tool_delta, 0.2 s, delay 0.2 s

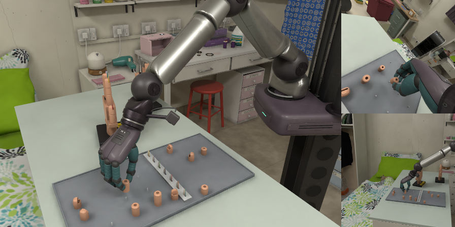R -115 465 531, 0 100 0, -61 0 -79, 10, tips 15 32 124, 21 60 125, 4 54 125, -12 51 122, -27 53 110. Base. Camera 528, 0 46 89, 100 0 0

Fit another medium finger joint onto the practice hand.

R458444414500500502490t501508498i499494499m500499499r500499500l500499500
